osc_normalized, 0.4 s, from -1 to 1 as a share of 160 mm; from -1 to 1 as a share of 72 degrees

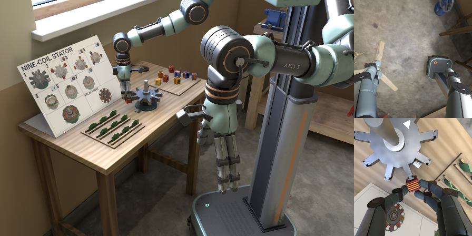R 511 -288 73, -2 5 -100, 13 99 4, 15, tips 0 -17 145, 12 19 147, -12 10 144. L 464 547 376, 0 0 -100, 0 -100 0, 126, tips 0 75 145, 12 -74 147, -12 -74 147. Base. Camera 711 1053 835, -26 -80 -54, -96 29 4

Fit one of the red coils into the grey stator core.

[-0.060, -0.012, -0.004, 0.000, 0.000, 0.000, 0.99, 0.000, 0.000, 0.000, 0.000, 0.000, 0.000, 0.000, 0.000, 0.000, 0.000, 0.000, 0.000, 0.000, 0.000, 0.000, -1.00, 0.000, 0.000, 0.000, 0.000, 0.000, 0.000, 0.000, 0.000, 0.000, 0.000, 0.000, 0.000]
